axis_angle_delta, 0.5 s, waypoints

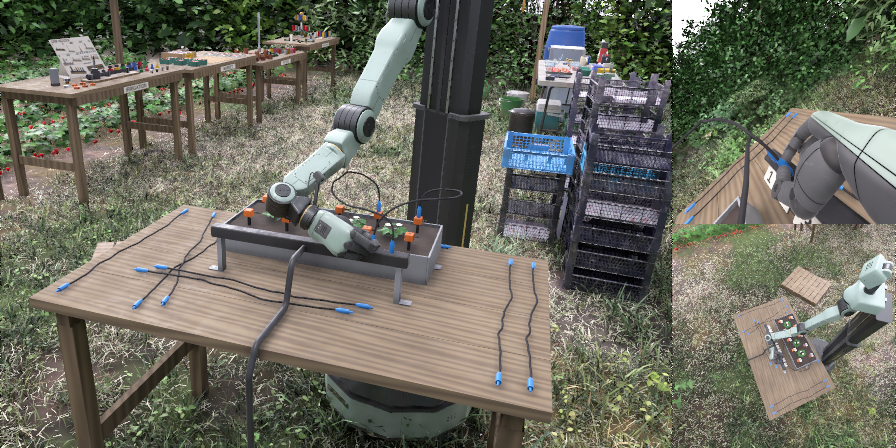R 448 375 910, -88 21 -43, 27 96 -8, 0, tips 23 43 128, 25 66 132, 8 54 76, -13 51 68. Base. Camera 1267 1435 1507, -51 -77 -38, -84 54 3

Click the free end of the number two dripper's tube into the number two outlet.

position: 0.1 -0.3 -0.8; rotation: -0.83 -0.05 -0.56 0.3; thumb: 0.3 2.5 -1.5; index: 0.5 -2.5 -1.8; middle: 0.0 0.0 0.0; ring: 0.0 0.0 0.0
base: 0.0 0.0 0.0
